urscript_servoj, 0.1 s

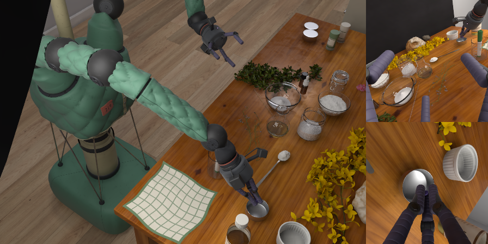R joints -2 71 -4 57 136 -21 -62, 861 -127 64, 64 4 -77, 76 5 64, 8. L joints 33 13 22 122 117 66 13, 545 255 223, 89 -45 -7, -43 -89 18, 102. Torso joints 147. Camera 1023 -748 1023, -39 57 -72, 82 57 0
servoj([-0.0385, 1.2318, -0.0764, 1.0018, 2.3709, -0.3665, -1.0847]) # right
rq_move(236) # right
servoj([0.5721, 0.2286, 0.3813, 2.1333, 2.0368, 1.1506, 0.2210]) # left
rq_move(0) # left
set_torso([0.147])

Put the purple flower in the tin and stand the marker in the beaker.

servoj([-0.0330, 1.2626, -0.0804, 0.9727, 2.3806, -0.3652, -1.0983]) # right
rq_move(255) # right
